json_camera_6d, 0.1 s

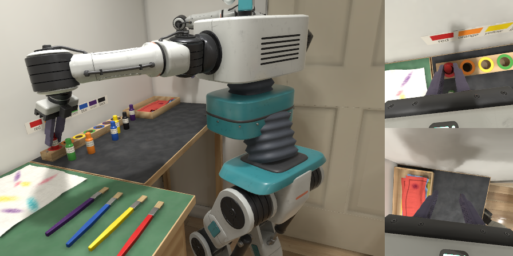R -31 -277 1399, 10 85 52, 92 13 -38, 60. L -484 42 935, -35 80 48, 40 -33 85, 25. Base. Camera 397, -5 -94 -34
{"right": {"position": [-0.031, -0.277, 1.399], "rotation": [0.385, -0.517, 0.764, 0.918, 0.128, -0.376], "gripper": 0.060}, "left": {"position": [-0.484, 0.042, 0.935], "rotation": [-0.845, -0.494, 0.202, 0.400, -0.335, 0.853], "gripper": 0.025}, "base": [0.000, 0.000, 0.000]}

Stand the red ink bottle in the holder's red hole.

{"right": {"position": [-0.031, -0.277, 1.399], "rotation": [0.385, -0.517, 0.764, 0.918, 0.128, -0.376], "gripper": 0.060}, "left": {"position": [-0.483, 0.047, 0.937], "rotation": [-0.845, -0.494, 0.202, 0.400, -0.335, 0.853], "gripper": 0.022}, "base": [0.000, 0.000, 0.000]}
